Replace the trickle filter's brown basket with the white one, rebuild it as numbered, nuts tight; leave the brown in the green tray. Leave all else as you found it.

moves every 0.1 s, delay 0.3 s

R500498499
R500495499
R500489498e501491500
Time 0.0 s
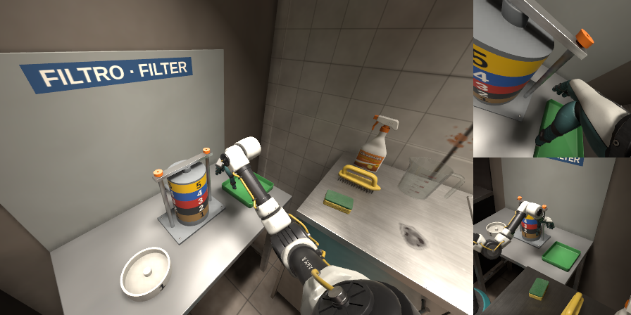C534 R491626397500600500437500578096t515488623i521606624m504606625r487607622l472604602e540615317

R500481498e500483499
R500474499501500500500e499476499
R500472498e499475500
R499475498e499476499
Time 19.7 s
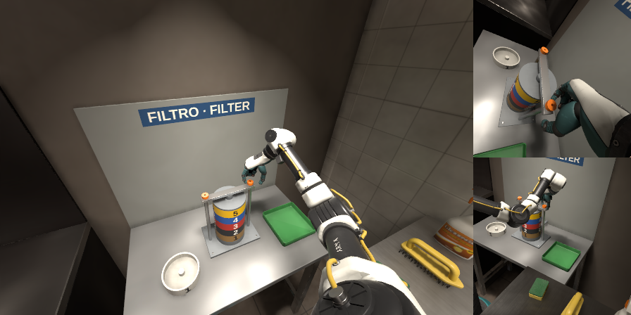C531 R517621401500600500401500511030t515517624i515579625m506543574r490540566l479539560e561595327

R501498498
hold
R501499498i500497500
Ri500496500
R501498498
hold
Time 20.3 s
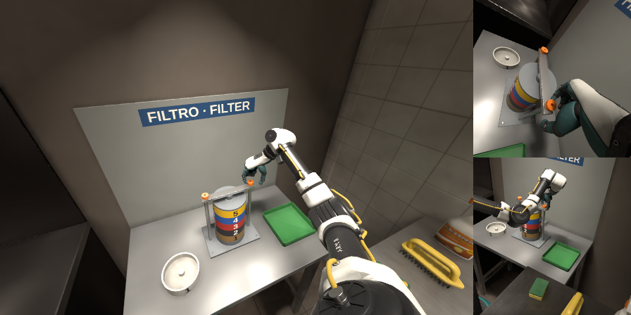C531 R517622400500600500401500511029t515517624i515579625m506543574r490540566l479539560e561595327

R504499493i500495500
R509499484
R516499483i501493500
R524499491i501491500
R523498505i501490500
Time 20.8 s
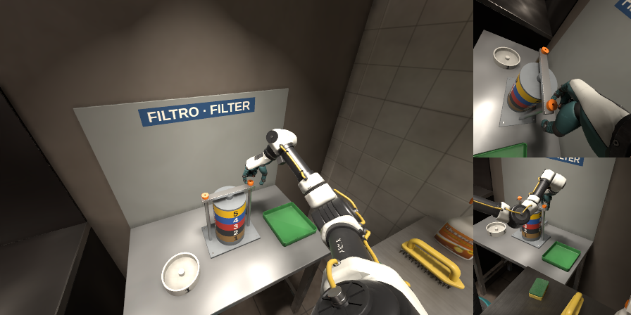C531 R519622398500600500401500511031t515517624i514581626m506543574r490540566l479539560e567593324

R513498519
R496499521i500502499
R482499516i499505499
R476498504i499505500
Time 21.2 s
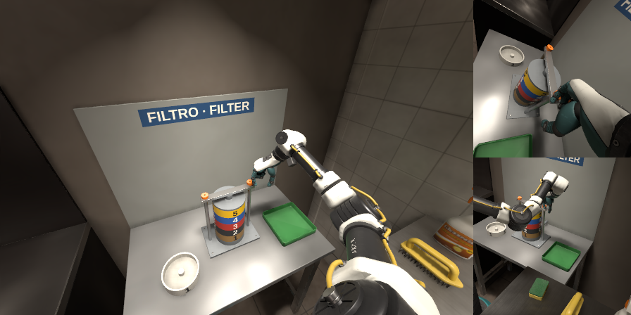C531 R526622400500600500401500511026t515516624i516572626m506543574r490540566l479539560e569590325

R477498489
R485498478i500509501
R498499469i501507500
R513497475i502499500
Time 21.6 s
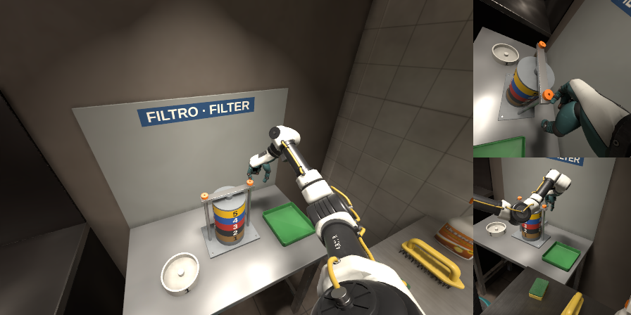C531 R520621403500600501401500512027t515517624i514574625m506543574r490540566l479539560e560593327

R523497489i502495500
R522498506i501495500
R513500520i500496500
R497500522
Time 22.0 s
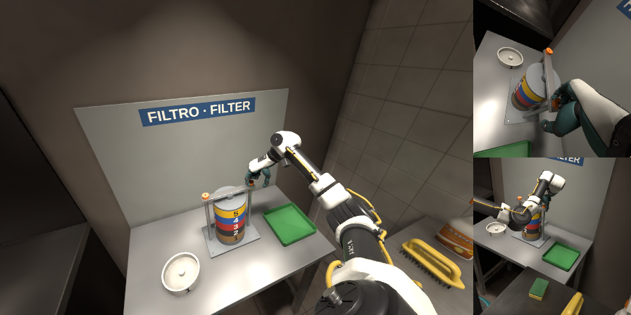C531 R523621396500600501401500511031t515517624i515581625m506543574r490540566l479539560e573590323

R482499516
R476497503
R476498489i499506501
R484498478i500509501
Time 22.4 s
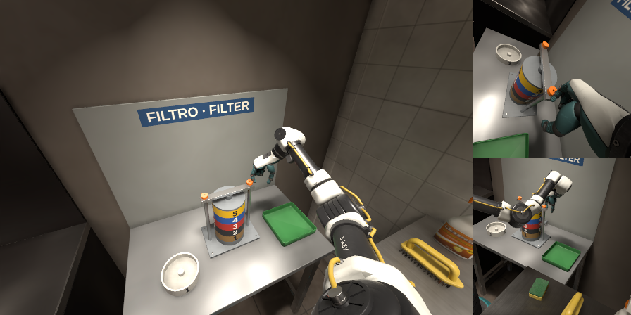C531 R524622403500600500401500511026t515516624i516572625m506543574r490540566l479539560e561592328

R496498469i501509501
R513497474
R523497488i502496500
R523499506i501495500
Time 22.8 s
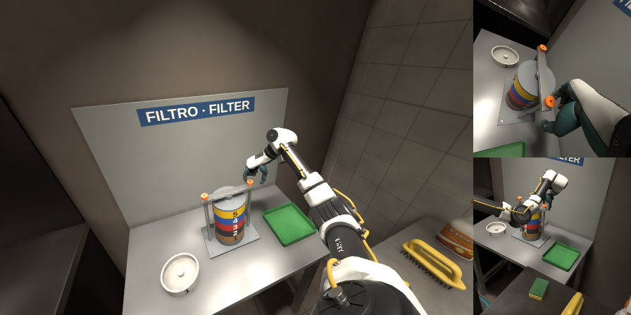C532 R518622397500600500401500512032t515517624i514584626m506543574r490540566l479539560e567593323

R513500520i500496500
R497500522i499497500
R482499516
R476498503
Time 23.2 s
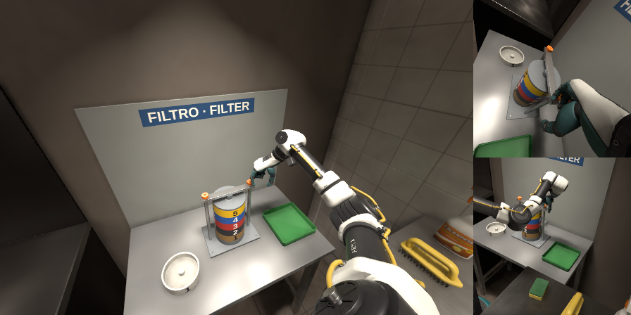C531 R526621400500600500401500511029t515516624i516578626m506543574r490540566l479539560e569590326

R476498489i499505500
R482498483i500506500
R492498485i502501500
Ri501499500
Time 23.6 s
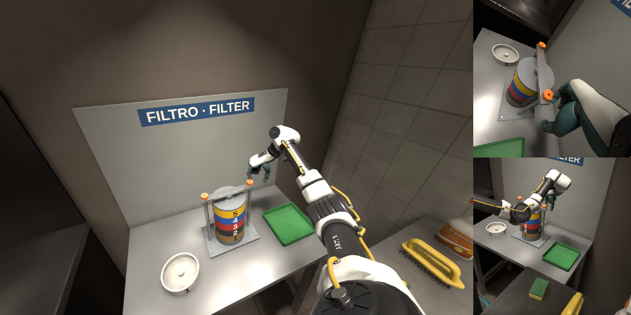C531 R519621403500600500401500512029t515516624i513578625m506543574r490540566l479539560e560593327

Ri501498500
hold
Ri500497500
R499499499
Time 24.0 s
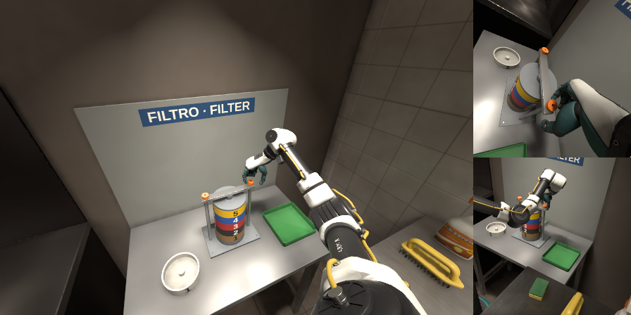C531 R517621400500600500401500511030t515517624i515580625m506543574r490540566l479539560e562594327

Ri500496500
hold
hold
hold
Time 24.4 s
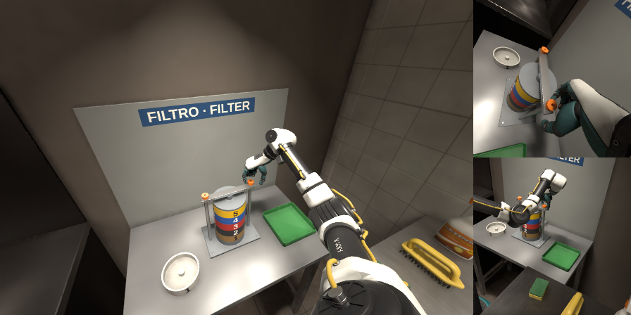C531 R517621400500600500401500511029t515517624i515579626m506543574r490540566l479539560e562594327

Ri500496499
hold
hold
Ri500496500
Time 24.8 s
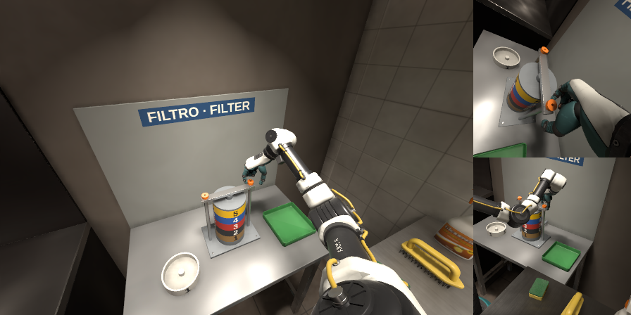C531 R517621400500600500401500511029t515517624i515578625m506543574r490540566l479539560e562594327

hold
R501498497
R506498490i500495500
R512498483
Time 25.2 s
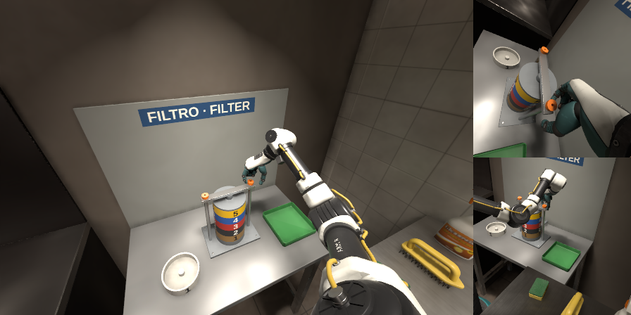C531 R517621400500600500401500511029t515517624i515578625m506543574r490540566l479539560e562595327

R520498487
R524499497
R518499511
R506499520i500502500
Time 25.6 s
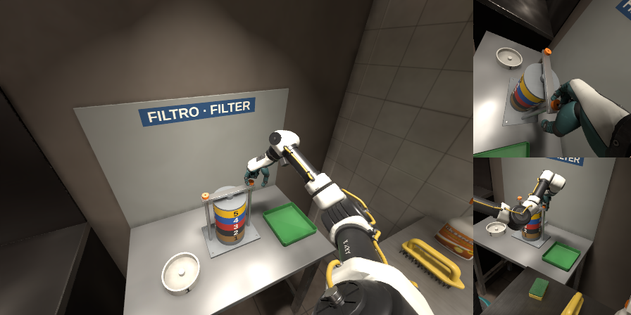C531 R522621396500600500401500511028t515517624i515576625m506543574r490540566l479539560e572591323

R490498519i500503500
R479498511
R477498498i500503500
R480498484
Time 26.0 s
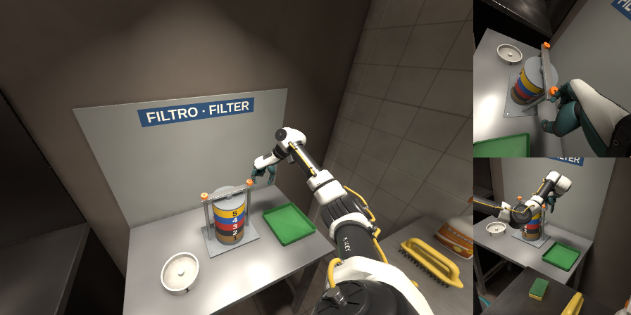C531 R525622403500600500401500511027t515517624i515575625m506543574r490540566l479539560e563591327

R491498475i501505501
R507498474
R519498484i501497500
R524499497i501495500
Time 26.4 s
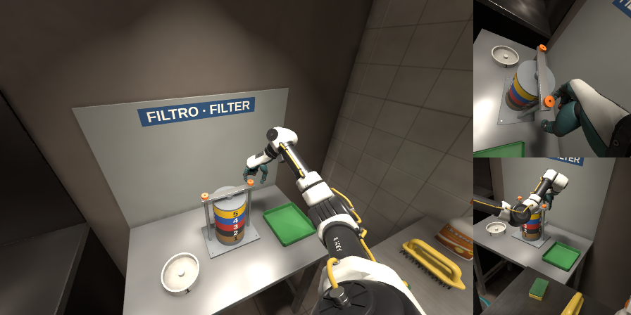C531 R518621399500600500401500511031t515517624i515581625m506543574r490540566l479539560e564594325

R517499512
R506499521i500498500
R490499519
R479498511
